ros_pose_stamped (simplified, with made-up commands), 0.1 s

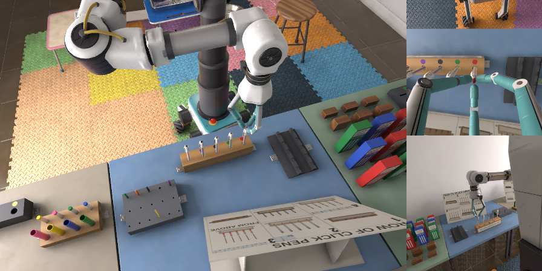R 476 -123 916, -1 -2 -100, 62 79 -2, 9, tips 0 -11 200, 9 5 200, -9 6 200. Camera 827 -406 1556, -50 20 -84, 43 90 -4
pose: {position: {x: 0.4763, y: -0.1227, z: 0.9161}, orientation: {x: -0.327, y: -0.945, z: 0.011, w: 0.002}}
gripper: {position: 0.0090}
thumb: {thumb_x: 0.0000, thumb_y: -0.0110, thumb_z: 0.1997}
index: {index_x: 0.0091, index_y: 0.0055, index_z: 0.1995}
middle: {middle_x: -0.0095, middle_y: 0.0056, middle_z: 0.1996}

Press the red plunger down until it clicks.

pose: {position: {x: 0.4778, y: -0.1236, z: 0.9257}, orientation: {x: -0.327, y: -0.945, z: 0.001, w: 0.000}}
gripper: {position: 0.0092}
thumb: {thumb_x: 0.0000, thumb_y: -0.0107, thumb_z: 0.1996}
index: {index_x: 0.0091, index_y: 0.0054, index_z: 0.1995}
middle: {middle_x: -0.0094, middle_y: 0.0055, middle_z: 0.1996}
